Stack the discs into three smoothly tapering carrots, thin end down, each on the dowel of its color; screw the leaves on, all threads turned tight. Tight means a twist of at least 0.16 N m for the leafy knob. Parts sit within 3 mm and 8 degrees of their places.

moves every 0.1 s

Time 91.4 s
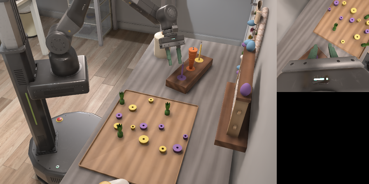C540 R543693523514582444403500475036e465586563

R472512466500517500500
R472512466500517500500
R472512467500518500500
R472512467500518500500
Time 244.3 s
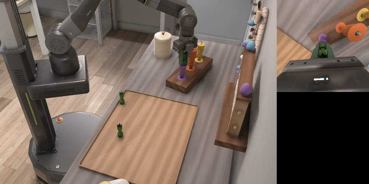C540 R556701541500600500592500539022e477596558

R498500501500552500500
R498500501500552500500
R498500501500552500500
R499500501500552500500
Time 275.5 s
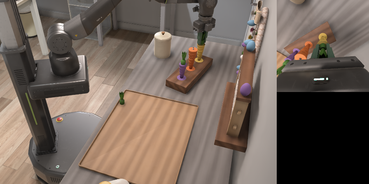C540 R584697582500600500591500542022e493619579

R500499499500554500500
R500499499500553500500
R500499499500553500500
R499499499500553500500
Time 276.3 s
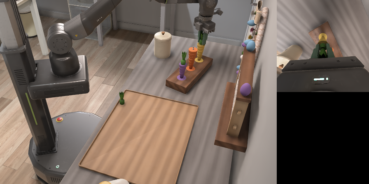C540 R585697582500600500547500412022e494619579

R499499499500507500500
hold
hold
R499499499500500500512
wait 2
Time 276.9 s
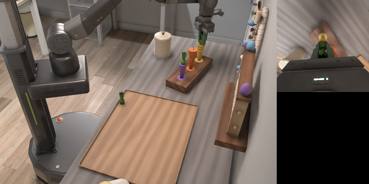C540 R585697582500600500541500409022e494619579

hold
hold
hold
R499500501500491500500
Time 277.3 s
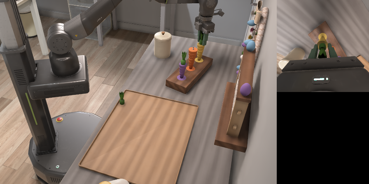C540 R585697582500600500543500410034e494619578

R499500501500477500500
R499499500500464500500
R499499499500454500500
R499499499500448500500
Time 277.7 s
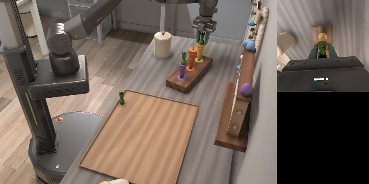C540 R585697582500600500586500449034e494619578

R498499500500447500500
R498499500500447500500
R499499500500446500500
R500499500500446500500
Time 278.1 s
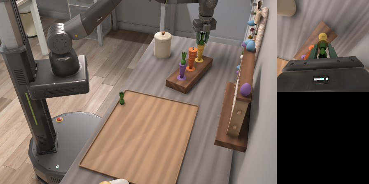C540 R584697582500600500598500519034e494619579

R499499500500447500500
R499499500500447500500
R499499500500447500500
R499499500500447500500
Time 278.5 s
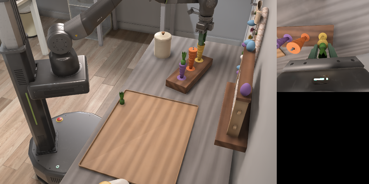C540 R585697582500600500545500589034e494619579

R499499500500447500500
R499499500500447500500
R499500500500447500500
R499500499500446500500
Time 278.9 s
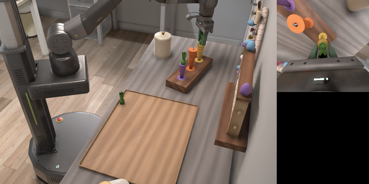C540 R585697582500600500476500597034e494619579

R499499499500446500500
R499499500500447500500
R499499500500447500500
R499499500500447500500
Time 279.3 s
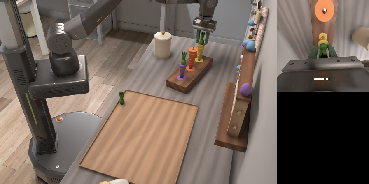C540 R585697582500600500408500539034e494619578

R499499500500447500500
R498499500500447500500
R499499500500447499500
R499499500500447499500
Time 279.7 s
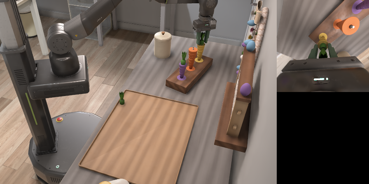C540 R585697582500600500408500460034e494619578

R499499500500446500500
R499499500500446500500
R499499500500447500500
R499499500500451500500
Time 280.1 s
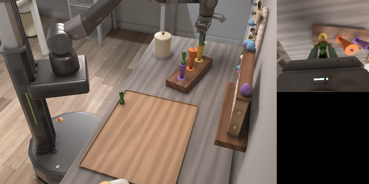C540 R585697582500600500466500406034e494619579

R499499500500458500500
R499499499500471500500
R499499499500487500500
hold
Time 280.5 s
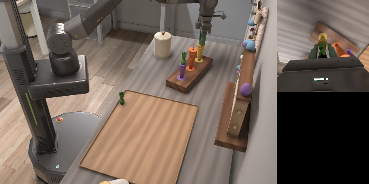C540 R585697582500600500501500400034e494619579

hold
R499499500500500499466
hold
hold
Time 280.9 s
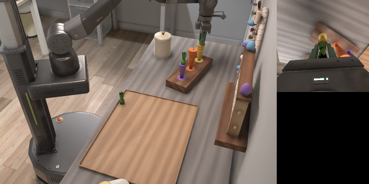C540 R585697582500600500501500400023e493619578

hold
hold
hold
R499500500500509500500
R499500500500523500500
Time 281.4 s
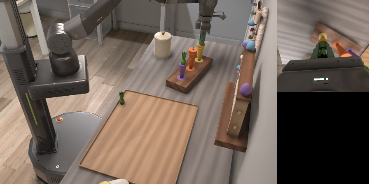C540 R585697582500600500496500400022e493619579

R499500500500536500500
R499500500500546500500
R499500500500552500500
R499500500500553500500
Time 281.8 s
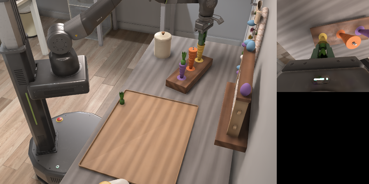C540 R584697582500600500427500431022e494619579

R499500500500553500500
R499500500500553500500
R499500500500553500500
R499500500500554500500
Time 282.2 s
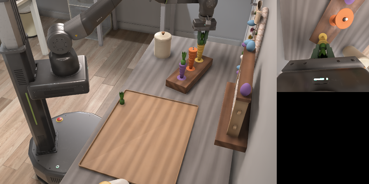C540 R584697582500600500400500505022e494619579

R500500500500554500500
R500500500500553500500
R500500500500553499500
R500500500500553499500
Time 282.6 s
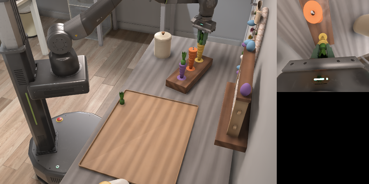C540 R584697582500600500436500577022e494619579

R500500500500553500500
R500500500500553500500
R500500500500553499500
R500500500500554499500
